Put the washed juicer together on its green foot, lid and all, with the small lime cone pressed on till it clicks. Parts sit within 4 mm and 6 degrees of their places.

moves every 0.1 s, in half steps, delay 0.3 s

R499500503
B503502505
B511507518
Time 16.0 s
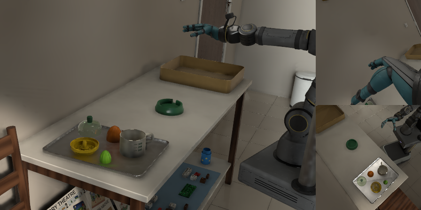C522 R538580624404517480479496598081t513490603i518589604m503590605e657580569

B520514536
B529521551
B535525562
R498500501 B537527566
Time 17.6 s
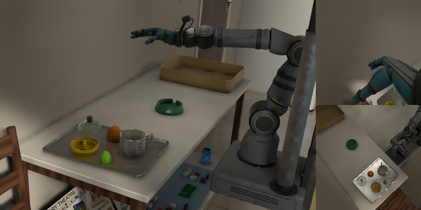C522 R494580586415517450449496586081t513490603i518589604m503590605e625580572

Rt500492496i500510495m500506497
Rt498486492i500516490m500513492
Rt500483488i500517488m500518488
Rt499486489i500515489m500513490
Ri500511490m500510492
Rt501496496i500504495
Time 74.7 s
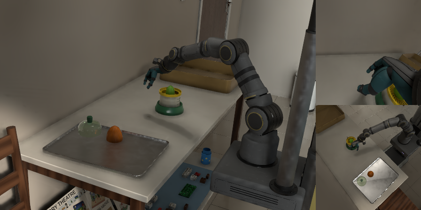C522 R498656682456588485468500595026t512513605i513565606m505536562e578592608

R397530406496504515500
R398536407496506515500
R400540407496506515500
R401546408497504517500
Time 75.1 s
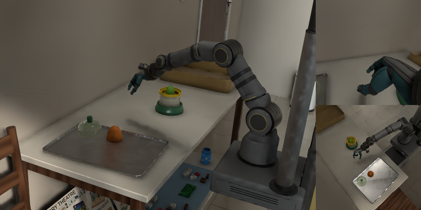C522 R481658666447583483470500595026t512513605i513565606m505536562e571593601

R407546414497504517500
R419544424498504514500
R436536439499504512500
R454528455499502507500
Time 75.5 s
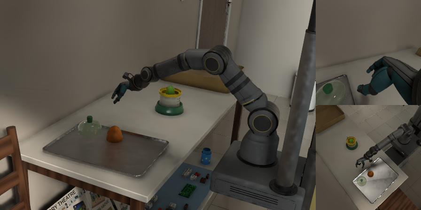C522 R465664651440578483473500596026t512513605i513565606m505536562e561598593

R470518472
R485510485499500503500
hold
hold
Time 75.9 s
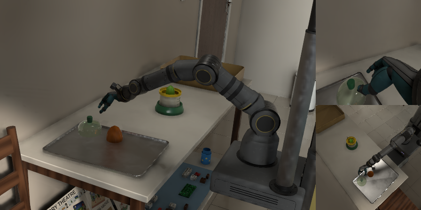C522 R453671640435574483475500597026t512513605i513565606m505536562e553605586

hold
hold
hold
R501498502
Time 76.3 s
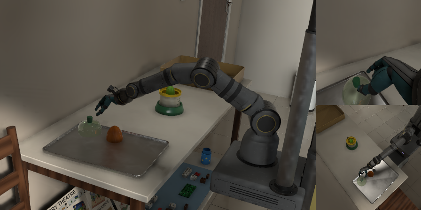C522 R451672638434573483475500597026t512513605i513565606m505536562e552607585

R502498504
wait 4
R490512498
R480526494
R467538490
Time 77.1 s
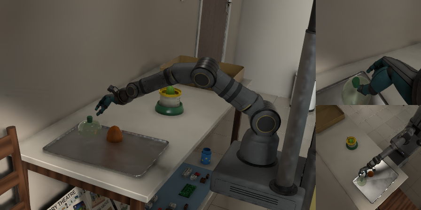C522 R451672639434573483475500597026t512513605i513565606m505536562e552607585

R465542489
R468536492
R476526495
R486514498
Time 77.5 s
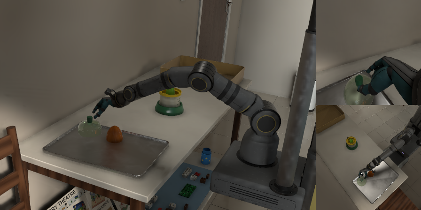C522 R448676638434573483475500597026t512513605i513565606m505536562e550610585

hold
hold
hold
hold
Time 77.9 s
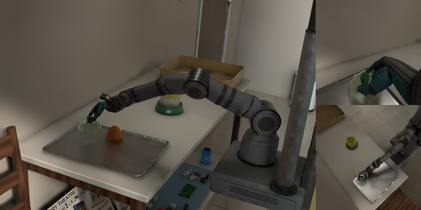C522 R444680637434573483475500597026t512513605i513565606m505536562e546617584

Rt500506500i500494500
hold
Ri500494500
Rt500505500i500494500
Rt500504500i500494500
Rt500504500i500494500
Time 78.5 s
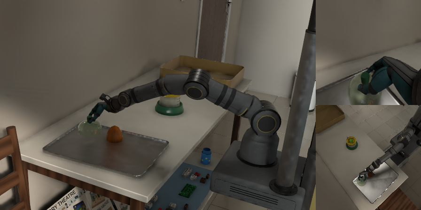C522 R444680637434573483475500597020t512516605i513562606m505536562e546617584

Rt500505500i500493500
Rt500505500i500493500
Rt500503499i500495498
Rt501509497i502490496m500500498
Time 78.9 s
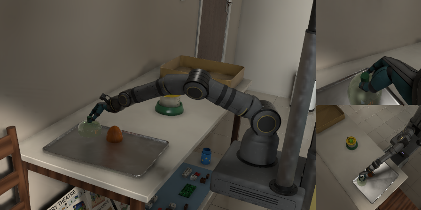C522 R444680637434573483475500597013t513521605i513556606m505536562e546617584

Rt502516495i503485494m500500497
Rt502518494i503484494
R503484501m500500497
R503458503t501517495m500500497
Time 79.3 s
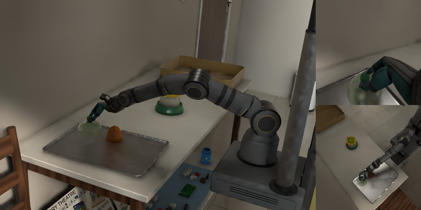C522 R444680637434573483475500597011t512521605i513553605m505536562e546617584

R519436518
R546424541m500500497
R577428566
R597438582
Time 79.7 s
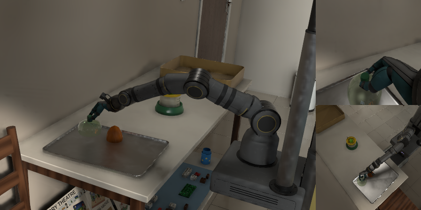C522 R444678637434573483475500597009t513523604i514552605m505536558e547616584

R608448590t502516495m500500498
R611454593
R613456592
R614456594m500501498
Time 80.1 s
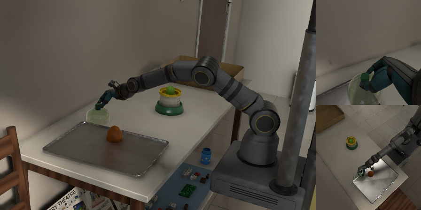C522 R453667645434573483475500597009t512523604i514552605m505537556e554605590

R614454594
R614456594
R614456596
R613456597
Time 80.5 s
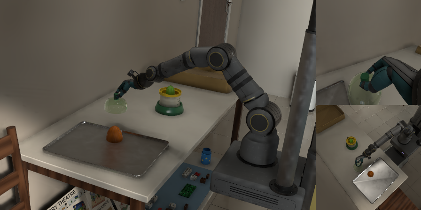C522 R471660660434573483475500597009t512523604i514552605m505537554e569595602

R613456599
R613456597
R614458596t503516495
R614458596
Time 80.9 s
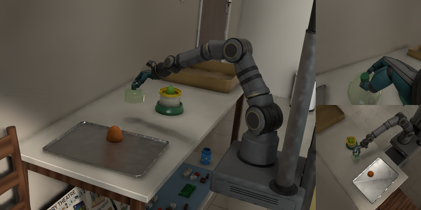C522 R489654675434573483475500597010t512523604i514552605m505538553e584592611

R614458596
R613458597
R608472590
R597494582
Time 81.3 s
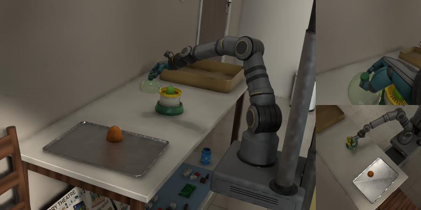C522 R507647691434573483475500597010t513523604i514552605m505538553e595592617

R576524563499500503500
R547550538499500507500
R523560518498502510500
R510558507499502512500
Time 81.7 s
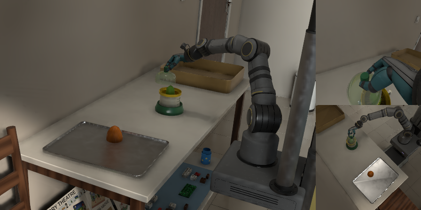C522 R524642706434573483474500597010t513523604i514552605m505538553e602595622

R503542503
R502524499499500507500
R500510500499500503500
hold
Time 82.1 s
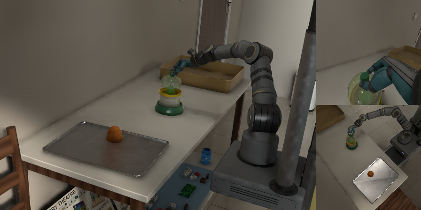C522 R530650711431570482475500597010t514523604i514552605m505538553e606600627

hold
R500500500
hold
hold
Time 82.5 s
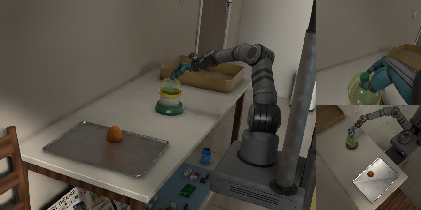C522 R530653711429568482475500597010t514523604i514552605m505538553e608602628

R499500498
hold
hold
R499500498
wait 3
R497500503
R496502506501500497500
R496504506
R497506503
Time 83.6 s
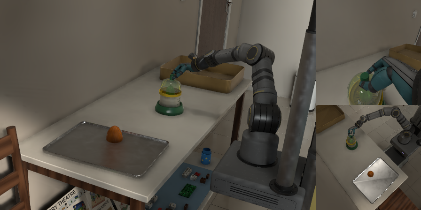C522 R530653710429568482475500597010t514523604i514552605m505538553e608602628

R498506501
R498508501
R500508500
R500508500
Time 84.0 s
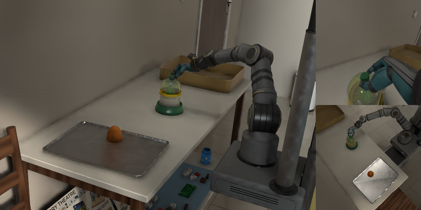C522 R530654711430569482475500597010t514523604i514552605m505538553e607602628

R503508501
R503508501
R503508501
R500508500501500497500
